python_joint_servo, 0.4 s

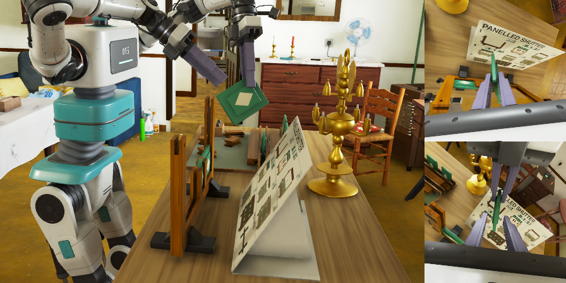R joints 141 51 -112 133 -103 67 48, 478 -153 362, 75 13 -65, 46 -81 37, 38. L joints 120 -7 -106 47 -51 76 81, 554 -121 348, 16 -33 -93, 46 -81 36, 17. Torso joints 387. Base. Camera 725 -1309 546, -21 93 -29, 97 23 3
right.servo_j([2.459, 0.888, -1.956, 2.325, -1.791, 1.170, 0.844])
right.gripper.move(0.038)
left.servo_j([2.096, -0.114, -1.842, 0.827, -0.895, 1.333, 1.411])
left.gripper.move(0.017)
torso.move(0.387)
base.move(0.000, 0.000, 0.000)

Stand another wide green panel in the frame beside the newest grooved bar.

right.servo_j([2.460, 0.889, -1.955, 2.326, -1.790, 1.170, 0.844])
left.servo_j([2.099, -0.106, -1.841, 0.842, -0.895, 1.329, 1.414])
left.gripper.move(0.000)
